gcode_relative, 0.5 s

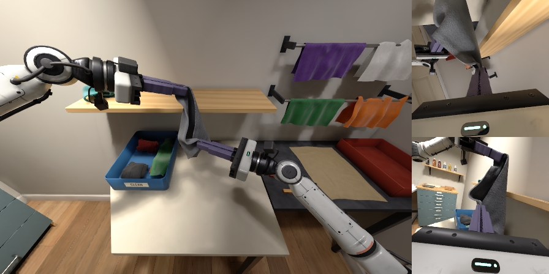R 505 14 275, 42 91 2, 90 -42 9, 3. L 562 70 437, 46 -83 -32, 89 40 23, 3. Base. Head 0 38. Camera 156 0 576, 79 0 -61, 0 -100 0

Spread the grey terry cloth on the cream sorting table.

T1 G91 G1 X1.4 Y-3.8 Z-0.9 A-1.1 B0.1 C0.6 S0.3
T2 G91 G1 X1.0 Y2.1 Z-4.4 A-6.6 B5.2 C2.0 S0.8
